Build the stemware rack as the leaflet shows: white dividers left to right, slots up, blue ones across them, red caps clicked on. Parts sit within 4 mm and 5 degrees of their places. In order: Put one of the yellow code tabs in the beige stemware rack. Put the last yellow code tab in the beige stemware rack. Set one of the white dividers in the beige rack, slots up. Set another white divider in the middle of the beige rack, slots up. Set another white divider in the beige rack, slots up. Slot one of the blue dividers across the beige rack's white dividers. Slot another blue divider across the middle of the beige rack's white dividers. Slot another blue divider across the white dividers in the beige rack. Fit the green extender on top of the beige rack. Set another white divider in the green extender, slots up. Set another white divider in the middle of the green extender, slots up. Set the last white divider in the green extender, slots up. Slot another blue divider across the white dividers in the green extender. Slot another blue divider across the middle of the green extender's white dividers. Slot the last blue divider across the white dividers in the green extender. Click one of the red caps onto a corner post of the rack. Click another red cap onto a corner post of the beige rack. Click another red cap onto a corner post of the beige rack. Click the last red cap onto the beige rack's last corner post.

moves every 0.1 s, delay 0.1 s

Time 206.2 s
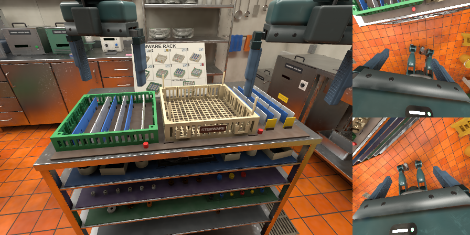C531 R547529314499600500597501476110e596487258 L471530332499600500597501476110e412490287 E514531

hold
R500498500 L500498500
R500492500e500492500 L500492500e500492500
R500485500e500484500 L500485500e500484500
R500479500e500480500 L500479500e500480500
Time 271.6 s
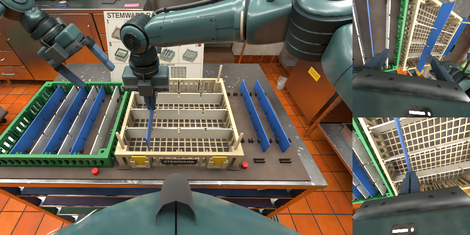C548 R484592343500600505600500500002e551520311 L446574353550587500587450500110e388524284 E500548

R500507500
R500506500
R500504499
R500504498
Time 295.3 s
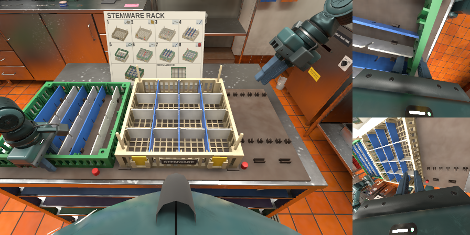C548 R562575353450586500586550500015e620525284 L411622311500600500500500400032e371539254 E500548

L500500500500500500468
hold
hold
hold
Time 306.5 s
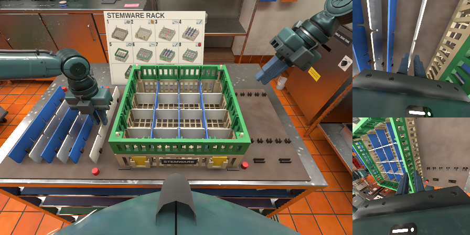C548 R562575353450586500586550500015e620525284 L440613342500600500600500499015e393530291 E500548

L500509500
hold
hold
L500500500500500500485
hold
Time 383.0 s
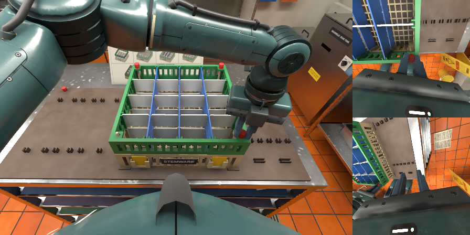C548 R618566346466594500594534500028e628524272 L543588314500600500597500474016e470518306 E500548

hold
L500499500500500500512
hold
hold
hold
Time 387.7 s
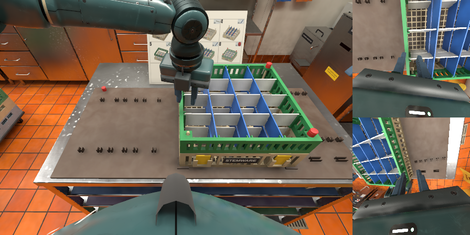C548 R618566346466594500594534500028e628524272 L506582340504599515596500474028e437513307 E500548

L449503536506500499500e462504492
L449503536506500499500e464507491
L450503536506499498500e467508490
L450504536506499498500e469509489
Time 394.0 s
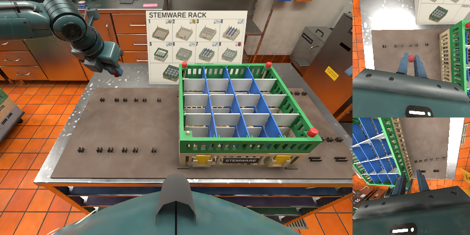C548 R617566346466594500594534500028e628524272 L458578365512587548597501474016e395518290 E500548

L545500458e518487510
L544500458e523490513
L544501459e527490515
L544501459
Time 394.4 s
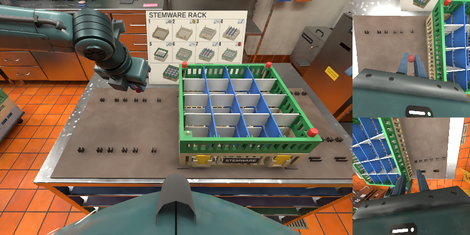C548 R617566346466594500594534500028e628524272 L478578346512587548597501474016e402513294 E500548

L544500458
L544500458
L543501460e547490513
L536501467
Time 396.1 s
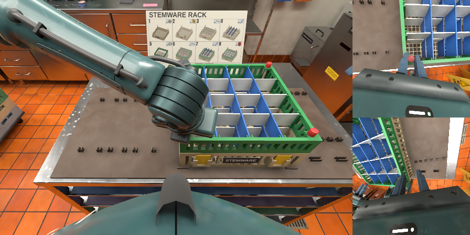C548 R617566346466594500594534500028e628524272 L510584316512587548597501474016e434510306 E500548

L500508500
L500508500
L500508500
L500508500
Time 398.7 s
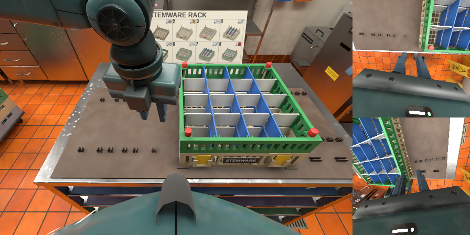C548 R618566346466594500594534500028e628524272 L488567310503599514599499484028e414506298 E500548

L481490495489497503500
L491496498
hold
L499500500
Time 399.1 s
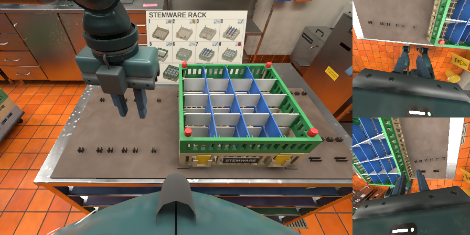C548 R618566346466594500594534500028e628524272 L481564309500600500599500487028e407508295 E500548

hold
hold
hold
hold
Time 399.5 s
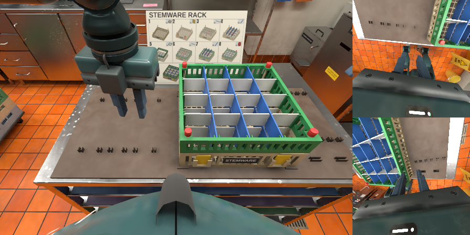C548 R618566346466594500594534500028e628524272 L481563309500600500599500487028e407508295 E500548

hold
hold
hold
hold
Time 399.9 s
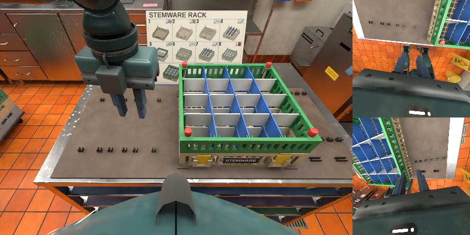C548 R618566346466594500594534500028e628524272 L481563309500600500599500487028e407507295 E500548

done
